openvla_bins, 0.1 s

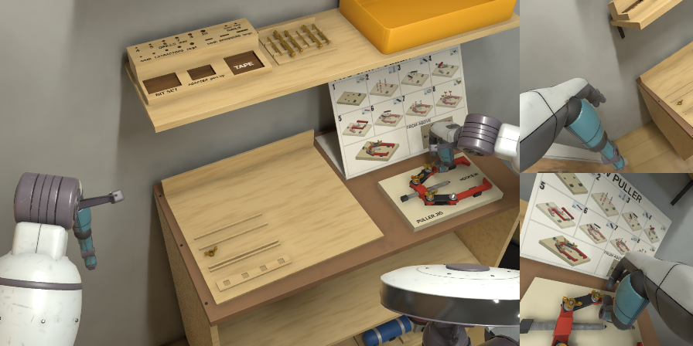R 477 -32 1581, 2 64 77, -6 -77 64, 4, tips 24 41 133, 27 77 135, 8 54 92. L -340 114 1119, 2 69 72, 40 65 -64, 119, tips 22 14 152, 30 -130 154, 6 -130 154. Base. Camera 1195, -2 -69 -72

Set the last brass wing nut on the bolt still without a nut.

128 128 127 128 128 128 9 128 128 128 128 128 128 128 128 128 128 128 128 128 128 128 255 128 128 128 128 128 128 128 128 128 128 128 128
